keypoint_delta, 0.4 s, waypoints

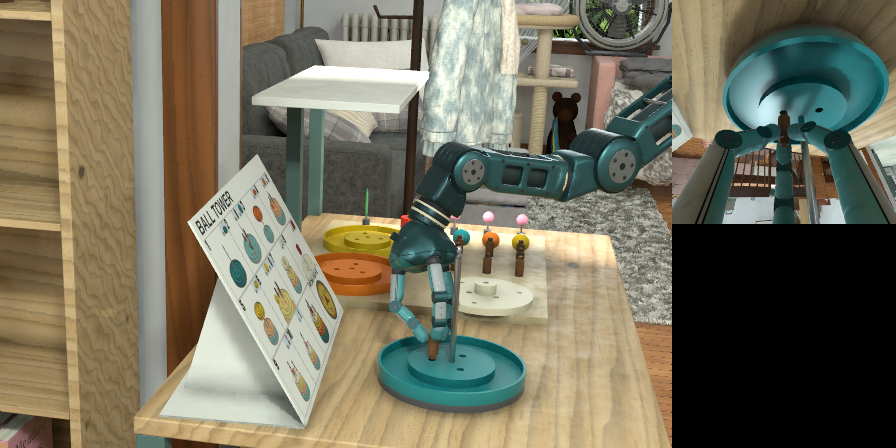R 154 513 1292, 13 87 -48, 94 -26 -22, 11, tips 0 -14 152, 12 7 152, -12 7 152. Base. Camera 585, 1 27 96, 100 -3 0

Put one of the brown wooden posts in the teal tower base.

R500505500510497497490503502t500508496i490493494m510494495 B500500500
